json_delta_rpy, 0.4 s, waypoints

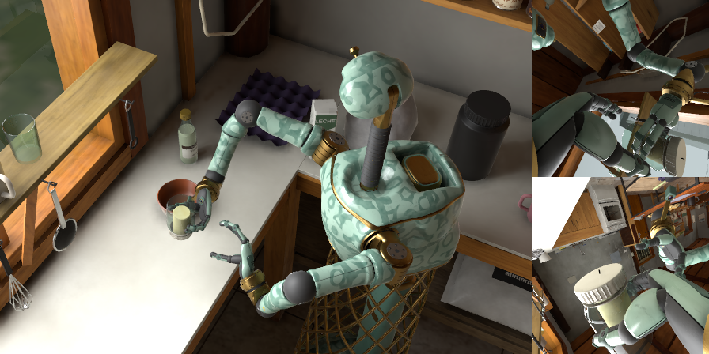R 493 -140 234, 87 31 39, -30 95 -9, 64, tips 14 2 105, 18 78 106, 3 79 106. L 415 -61 213, 68 -73 3, 44 37 -82, 76, tips 13 4 105, 18 -84 106, 3 -84 105. Camera 678 933 1609, -24 -62 -75, -95 32 3

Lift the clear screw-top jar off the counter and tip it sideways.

{"right": {"position": {"x": -1.2, "y": -0.9, "z": -8.0}, "rotation": {"roll": 39.7, "pitch": 16.5, "yaw": 14.6}, "grip": 0.61, "thumb": {"thumb_x": 1.6, "thumb_y": 39.4, "thumb_z": -6.1}, "index": {"index_x": -0.4, "index_y": -24.7, "index_z": -0.8}, "middle": {"middle_x": 0.0, "middle_y": -13.7, "middle_z": -1.0}}, "left": {"position": {"x": -0.2, "y": 0.1, "z": 0.1}, "thumb": {"thumb_x": 0.1, "thumb_y": 0.3, "thumb_z": -0.1}, "middle": {"middle_x": 0.0, "middle_y": 0.7, "middle_z": 0.0}}}
